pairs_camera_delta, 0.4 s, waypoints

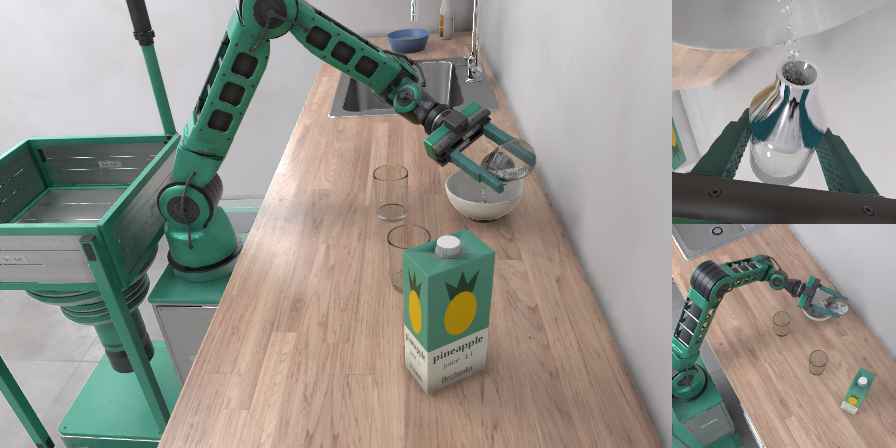R 312 -92 922, 54 58 -61, 78 -62 11, 66. Camera 601, -9 -83 -54

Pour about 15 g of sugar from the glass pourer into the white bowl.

position x=+0 y=+1 z=+0 grip=-10
